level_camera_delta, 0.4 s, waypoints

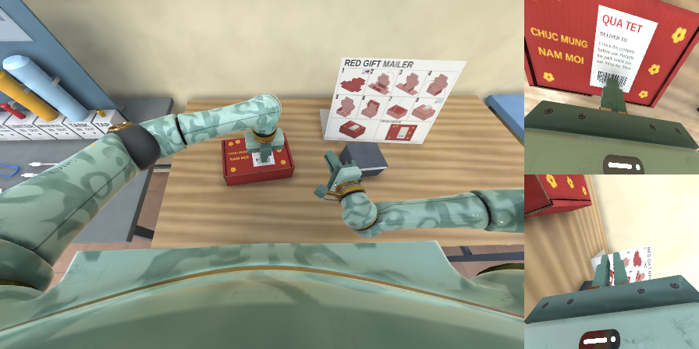R 210 457 307, -15 19 97, -3 -98 19, 8. L 6 512 335, 0 100 0, 99 0 15, 0. Base. Camera 609, 0 88 47, 100 0 0

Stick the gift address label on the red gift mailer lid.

R500500500500500500501 L501509493500500500500 B500500500
